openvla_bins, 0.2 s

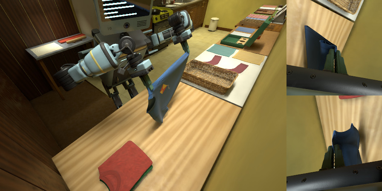R 31 -37 630, 46 82 33, -67 8 74, 4. L 290 -292 892, 46 82 33, 67 -8 -74, 4. Base. Camera 766, -4 -74 -67

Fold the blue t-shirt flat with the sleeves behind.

144 148 132 129 126 130 13 144 148 132 129 126 130 13 128 128 128
